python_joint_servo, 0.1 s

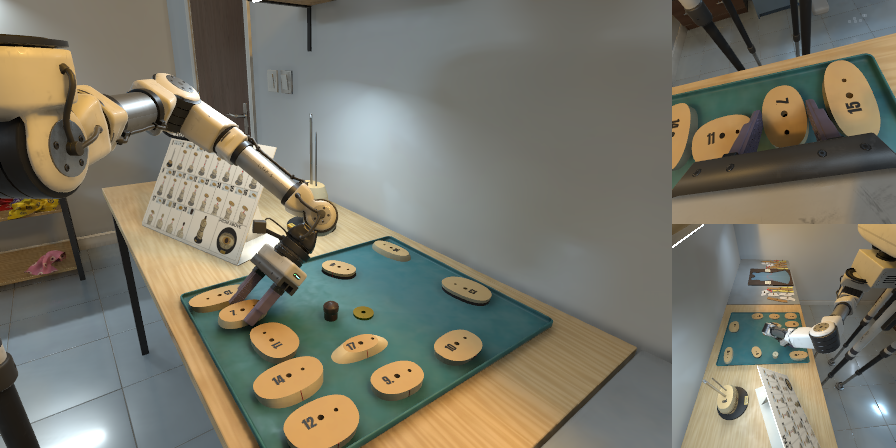R joints -56 96 124 110 -122 -90 -43, 494 58 30, -77 -2 -64, -2 100 0, 60. Torso joints 682. Base. Camera 280 -532 447, 54 76 -37, 82 -57 2
arm.servo_j([-0.981, 1.670, 2.167, 1.928, -2.134, -1.567, -0.755])
arm.gripper.move(0.060)
torso.move(0.682)
base.move(0.000, 0.000, 0.000)

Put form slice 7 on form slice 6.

arm.servo_j([-0.986, 1.726, 2.110, 1.950, -2.144, -1.618, -0.725])
arm.gripper.move(0.055)
